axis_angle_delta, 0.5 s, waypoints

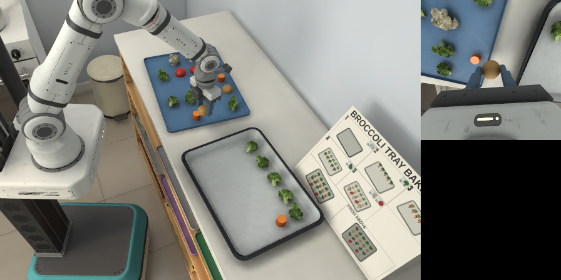R 527 191 100, 0 1 -100, 64 -77 -1, 42. Base. Camera 514 -705 1030, 3 63 -78, 100 0 4

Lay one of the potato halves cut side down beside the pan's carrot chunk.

position: 10.8 -16.8 0.0; rotation: -0.35 -0.07 0.94 1.1; gripper: 3.8
base: 0.0 0.0 0.0
